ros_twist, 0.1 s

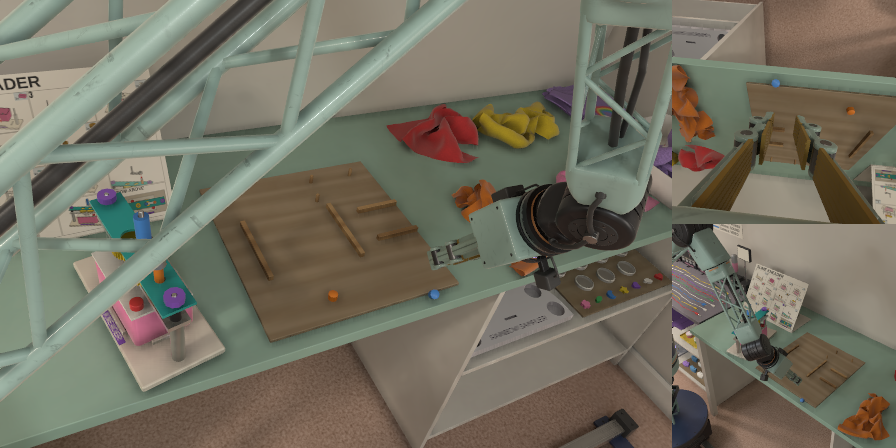R 800 -312 151, 40 40 -82, -72 70 -1, 33. Base. Camera 78 -310 780, 72 20 -66, 39 -91 14

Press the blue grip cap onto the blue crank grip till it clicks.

twist: {linear: {x: 0.028, y: -0.057, z: -0.199}, angular: {x: -0.02, y: 0.06, z: -0.12}}
gripper: {position: 0.033}
cmd_vel: {linear: {x: 0.000, y: 0.000}, angular: {z: 0.00}}
